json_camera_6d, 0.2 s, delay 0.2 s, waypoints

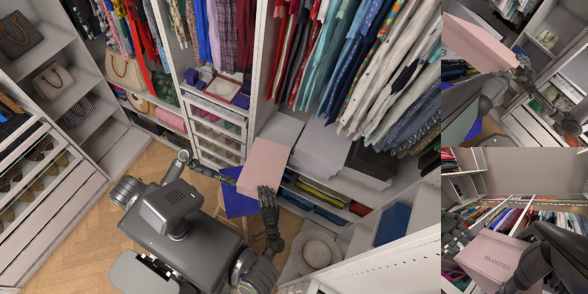R 201 236 1303, -14 -78 61, -13 -59 -79, 106, tips 20 -13 147, 24 112 150, 4 110 149, -15 109 145, -33 124 121. L -38 234 1324, 16 97 -20, -98 14 -12, 38, tips 66 -123 88, 32 -171 115, 6 -188 112, -21 -172 116, -47 -144 105. Camera 2107, -5 -51 -86
{"right": {"position": [0.201, 0.236, 1.303], "rotation": [-0.981, 0.191, 0.022, -0.133, -0.594, -0.793], "gripper": 0.106, "thumb": [0.020, -0.013, 0.147], "index": [0.024, 0.112, 0.150], "middle": [0.004, 0.110, 0.149], "ring": [-0.015, 0.109, 0.145], "little": [-0.033, 0.124, 0.121]}, "left": {"position": [-0.038, 0.234, 1.324], "rotation": [0.090, -0.221, -0.971, -0.982, 0.140, -0.123], "gripper": 0.038, "thumb": [0.066, -0.123, 0.088], "index": [0.032, -0.171, 0.115], "middle": [0.006, -0.188, 0.112], "ring": [-0.021, -0.172, 0.116], "little": [-0.047, -0.144, 0.105]}}

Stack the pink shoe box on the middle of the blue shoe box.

{"right": {"position": [0.160, 0.289, 1.330], "rotation": [-0.949, 0.312, -0.048, -0.150, -0.580, -0.801], "gripper": 0.091, "thumb": [0.019, 0.016, 0.152], "index": [0.025, 0.095, 0.151], "middle": [0.006, 0.101, 0.148], "ring": [-0.015, 0.103, 0.145], "little": [-0.033, 0.124, 0.121]}, "left": {"position": [-0.082, 0.309, 1.335], "rotation": [0.122, -0.241, -0.963, -0.963, 0.207, -0.174], "gripper": 0.036, "thumb": [0.066, -0.123, 0.088], "index": [0.032, -0.172, 0.114], "middle": [0.005, -0.183, 0.121], "ring": [-0.021, -0.172, 0.116], "little": [-0.048, -0.146, 0.101]}}
